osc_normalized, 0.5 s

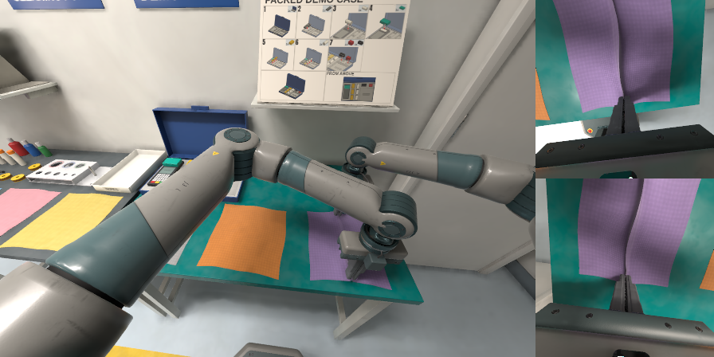R 601 -206 25, 0 0 -100, 0 100 0, 2. L 378 -203 25, 0 0 -100, 0 -100 0, 2. Base. Head 6 40. Camera 140 7 556, 76 8 -65, 11 -99 0

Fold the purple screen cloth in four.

[0.004, -0.053, 0.215, 0.000, 0.000, 0.000, 1.00, 0.000, -0.057, 0.211, 0.000, 0.000, 0.000, 1.00, 0.000, 0.000, 0.000, 0.000, 0.000]
